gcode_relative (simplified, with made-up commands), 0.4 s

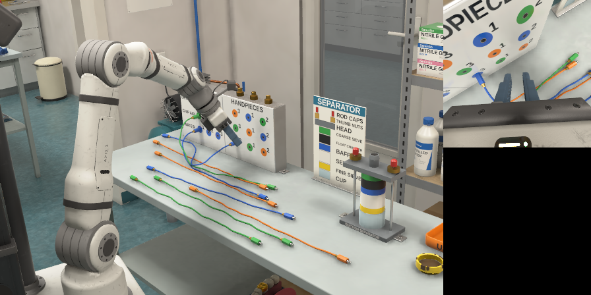R 571 246 100, 53 -13 -84, -23 -97 0, 19. Base. Camera -160 -1192 722, 40 84 -37, 89 -45 -6

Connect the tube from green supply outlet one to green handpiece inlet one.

G91 G1 X14.1 Y-97.1 Z-12.1 A0.3 B1.4 C-25.2 S19.4
